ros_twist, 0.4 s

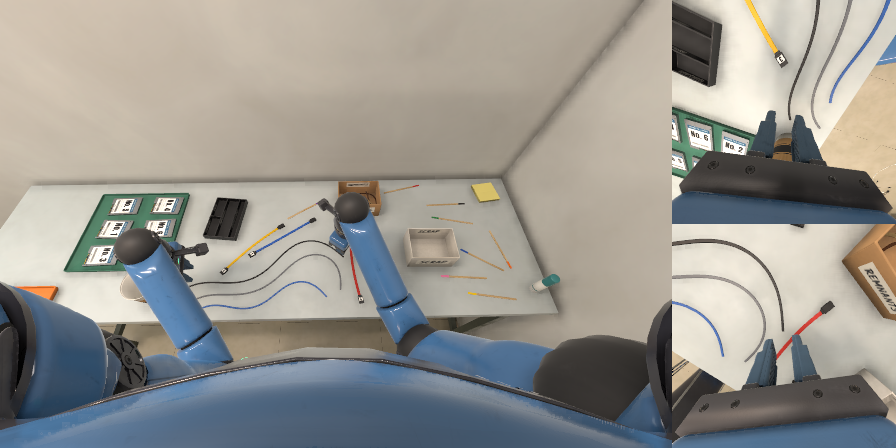R 449 -17 885, 10 5 -99, 83 -56 5, 24. L 355 415 891, 12 8 -99, -98 -15 -13, 25. Base. Camera 98 1 1596, 51 1 -86, 2 -100 0

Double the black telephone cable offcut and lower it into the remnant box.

right_twist: {linear: {x: 0.010, y: 0.014, z: -0.140}, angular: {x: -0.08, y: 0.22, z: -0.39}}
right_gripper: {position: 0.024}
left_twist: {linear: {x: 0.000, y: 0.000, z: 0.000}, angular: {x: 0.00, y: 0.00, z: 0.00}}
left_gripper: {position: 0.025}
cmd_vel: {linear: {x: 0.000, y: 0.000}, angular: {z: 0.000}}
